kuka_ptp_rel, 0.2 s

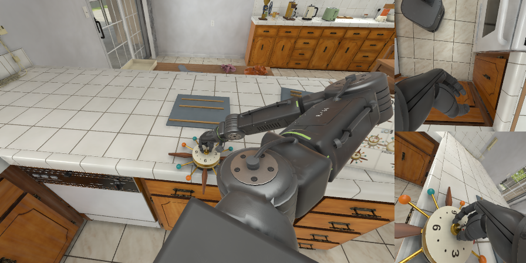R joints 73 121 -112 124 51 -20 35, 271 -493 68, 0 0 -100, 99 -15 0, 1, tips 1 29 105, 24 49 105, 6 37 59, -8 33 53, -18 34 48. L joints 11 97 -30 83 73 -62 -110, 382 714 170, 28 85 -44, 16 41 90, 21, tips 10 -18 104, 17 -47 105, 0 -56 107, -8 -34 51, -18 -31 46. Torso joints 849. Base. Head -62 43. Camera 90 -73 604, 35 -64 -68, -88 -47 0

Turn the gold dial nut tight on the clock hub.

R: GRIP(0.4)
R: SET_thumb({thumb_x 0.9, thumb_y 0.1, thumb_z -0.1})
R: SET_index({index_x -1.2, index_y 0.9, index_z 0.3})
L: GRIP(21.0)
